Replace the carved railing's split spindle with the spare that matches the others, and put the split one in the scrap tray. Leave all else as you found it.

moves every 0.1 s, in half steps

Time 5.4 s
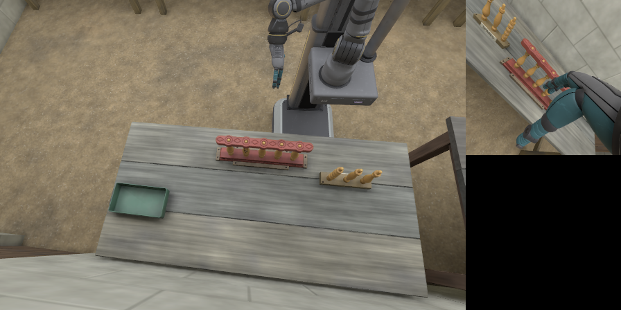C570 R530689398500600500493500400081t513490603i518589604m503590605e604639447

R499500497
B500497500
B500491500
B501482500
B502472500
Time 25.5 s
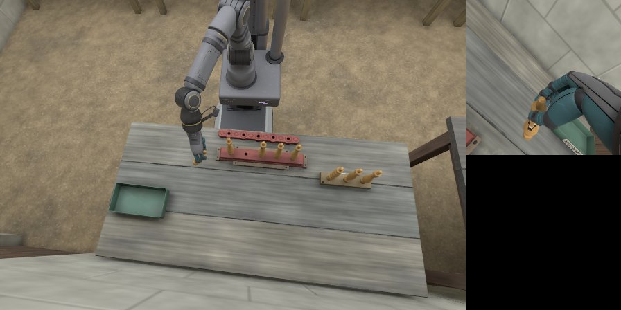C570 R460705325505600497496498400016t514523604i518552606m503553605e492641421

R399524435500494543500
R401524434500494543500
R402524432500494543500
R401524431499494540500
R401526431498494542500
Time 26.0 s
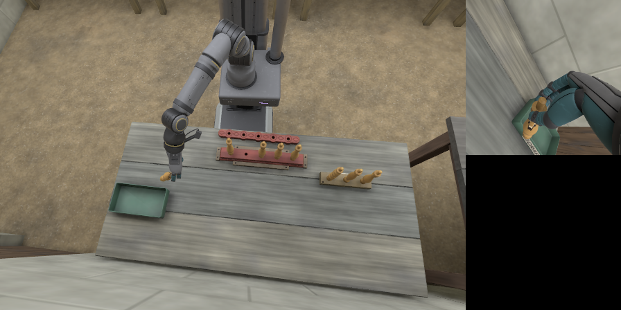C570 R435711310473596498501498400016t513523604i518552606m503553605e488650403

R401526431498494542500
R402526432498494542500
R402526432498494542500
R403534439498494542500
R409542449499494540500
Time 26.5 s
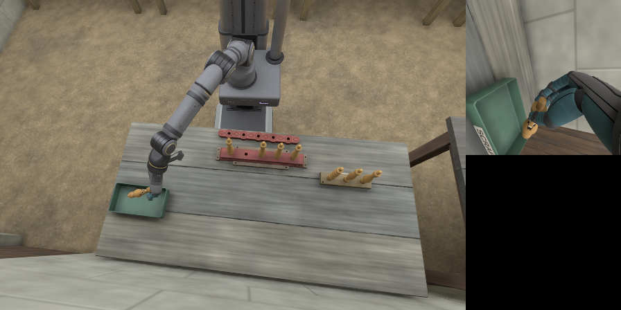C570 R414716296446584496506499400016t513523604i518552606m503553605e480666388

R428544469500494534500
R451540485499496527500
R475526496
Rt501512497i499491497m501496499
hold
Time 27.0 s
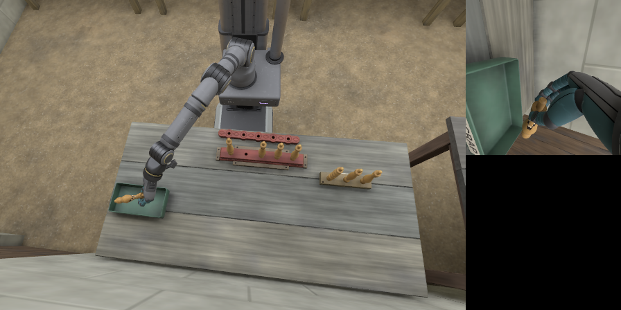C570 R403724292432573494509500400017t513523604i518552606m504553605e476675384

hold
R500498500m500496498
R500502500
R497522501499500502500
R497546501499498502500
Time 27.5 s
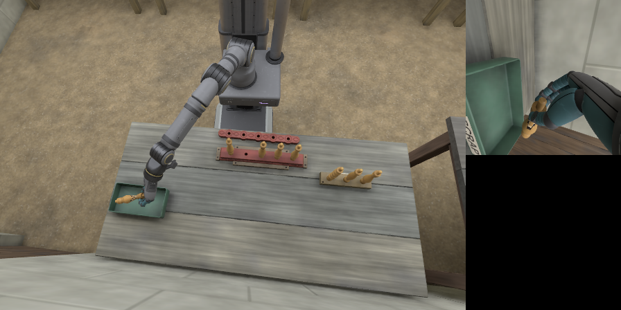C570 R403725292432573494509500400017t513523605i518552606m504553605e475675384

R497564501
R500570500
R500568500
R502564501
R500558500
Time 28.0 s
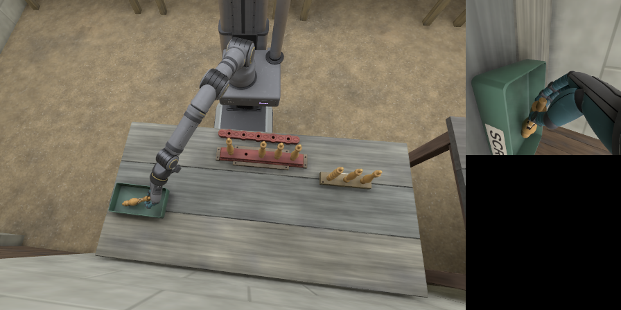C570 R403741292431572493510500400017t513523605i518552606m504553605e474680382

R500548500
R500538500
R502530501
R500518500t502514497
R500508500t502514496i499490497
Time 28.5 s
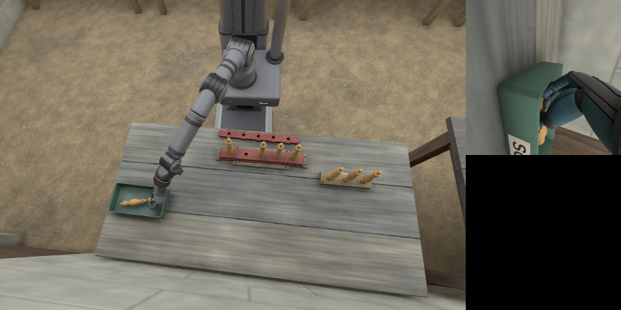C570 R403748292431572493510500400017t513522605i518552606m504553605e472684381

hold
Ri499490496
Rt502515496m500496499
Rt501511497i500492497m500497499
Rt500504499i500497500m500499500
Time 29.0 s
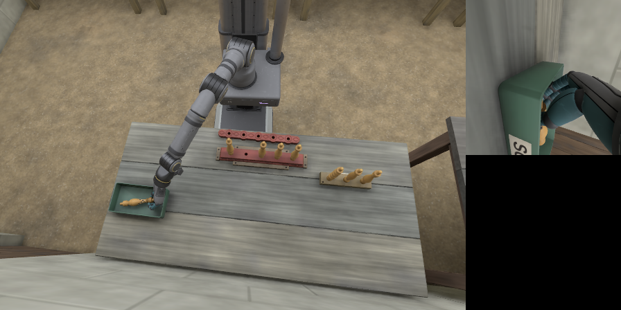C570 R403749292431572493510500401017t514522605i518552606m503553605e472684381

R500502500t500499500i500501500m500501500
Rt500499500i500501500m500502500
R500498500t500498500i500502500m500502500
R500474500t500498500i500502500m500503500
R499446502t500495500i500507500m500506501
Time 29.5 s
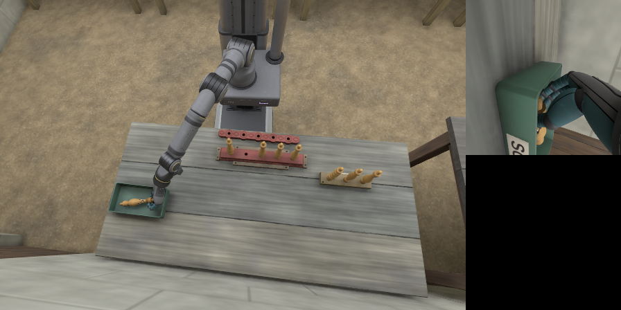C570 R403747292431572493510500401023t513520605i518555606m503556605e472684381

R501420503t500493499i500511499m500508500e519462508
R506404506498500499500t500495499i500509499
R525396518499502493500t500498500m500504500
R542394531499504488500i500501500
R555394541500504484500
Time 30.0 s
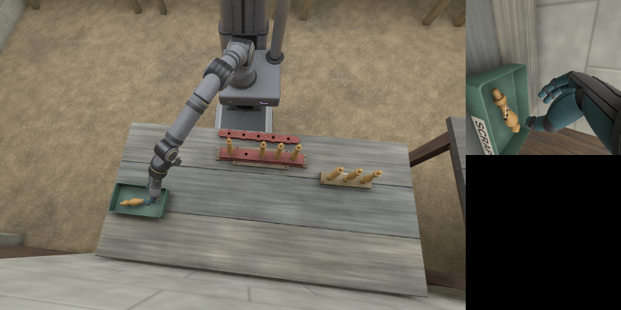C570 R408725296435575493509499400037t513514604i518564605m503563605e478671385

R562394545500504482500
R568398543501506480500
R577406539501506480500
R590420530501506480500
R603434523501506480500
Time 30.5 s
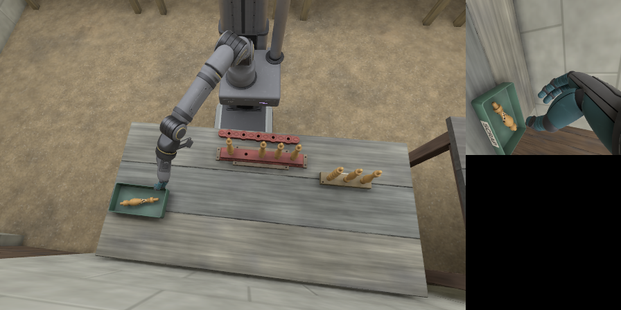C570 R426704305446584495505498400036t513515605i518564605m503564605e489654396

R614452515501506480500
R619468507501506480500
R624484498501504480500
R625494492500504482500
R626500490500504482500
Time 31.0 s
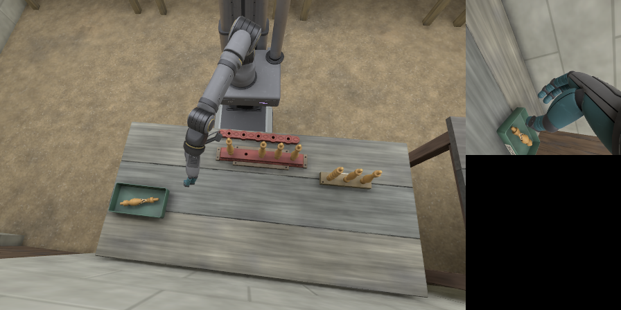C570 R451698305458591497501497400036t513515605i518564605m503564605e501648404

R626502490500504482500e545498513
R626502490500504482500
R625500492500504482500
R625500492500506482500
R625500492500506482500
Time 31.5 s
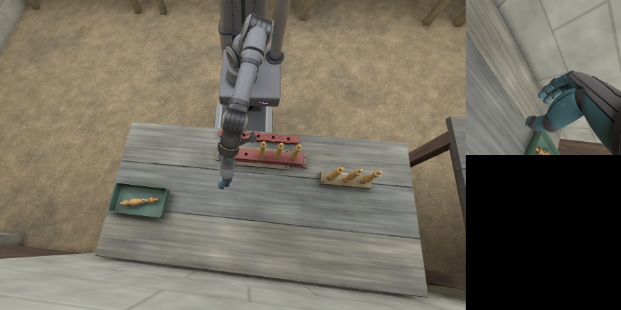C570 R484699303472596499496498400036t513515605i518564605m503564605e510648407

R626502490500504482500
R624502489500504482500
R624502489500504482500
R625502492500504482500
R625502492500504482500
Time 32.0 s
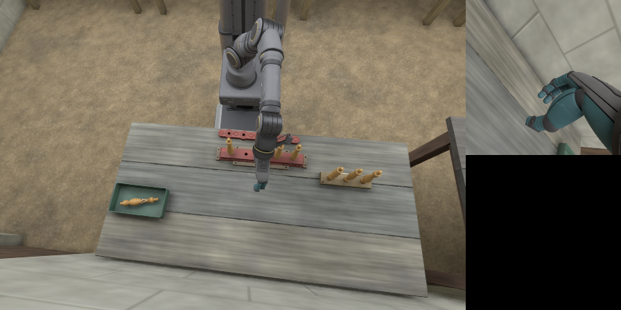C570 R513700301486599500493499400036t513515605i518564605m503564605e518651406

R623502491500504482500e540526489
R621502490500504482500e541530488
R616502491500504484500
R594500493499504486500
R570500496499502488500
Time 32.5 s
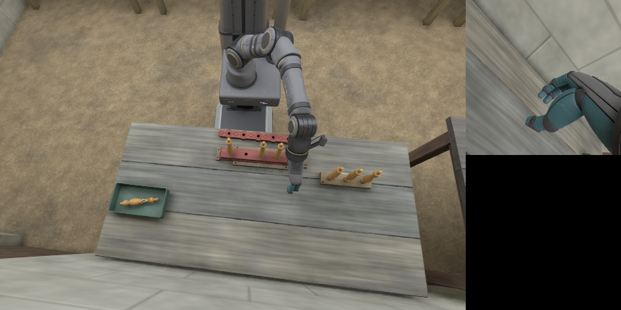C570 R539700299498600500489500401036t513515605i518564605m503564605e526657403

R538500497
hold
R501500498
R498498499
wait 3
R496498500
hold
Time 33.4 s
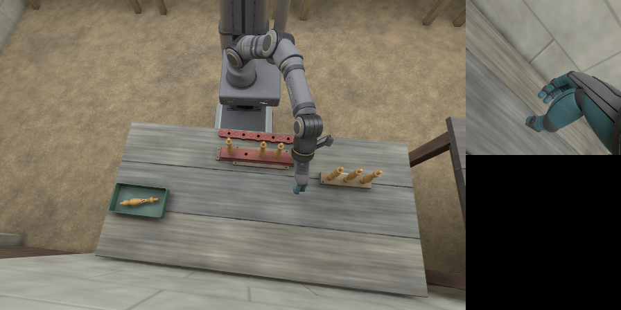C570 R543700299500600500489500401036t513515605i518564605m503564605e527659402

R496498500
R496498498
hold
hold
hold
B499503500
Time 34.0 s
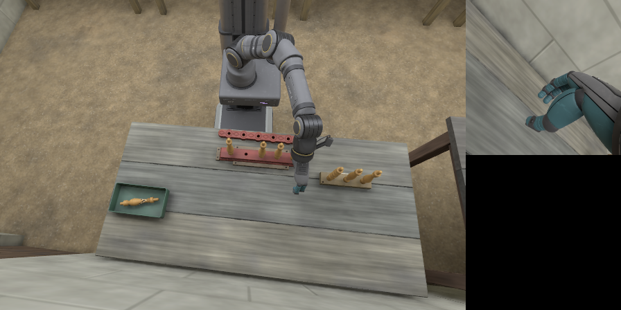C570 R543700299500600500489500401036t513515605i518564605m503564605e527659402

B498510500
B495521500
B493533500
B490544500
B489552500
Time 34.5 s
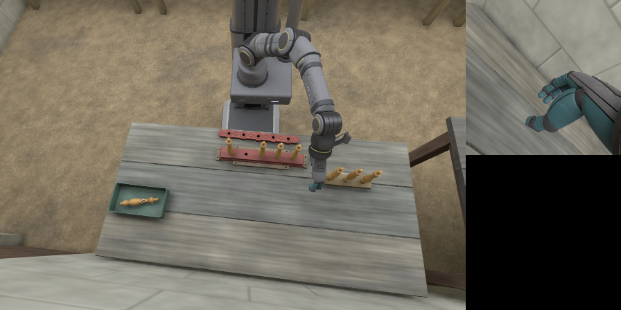C570 R559700301500600500489500401036t513515605i518564605m503564605e541659404

B487557500
B486561500
B486564500
B486565500
B486562500
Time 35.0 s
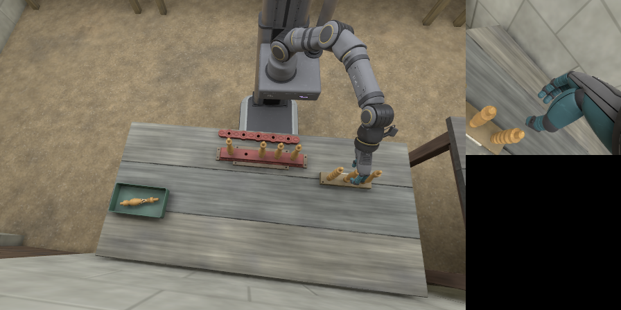C570 R594700306500600500489500401036t513515605i518564605m503564605e575659409

R497498501 B487558500
B489552500
B490544500
B492534500
B495523500
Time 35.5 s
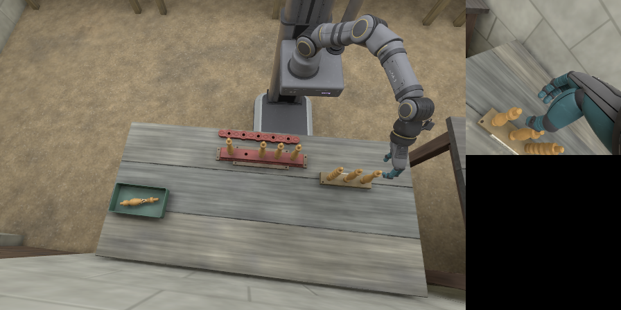C570 R618700310500600500489500401036t513515605i518564605m503564605e601659413

B498512500
hold
hold
hold
hold
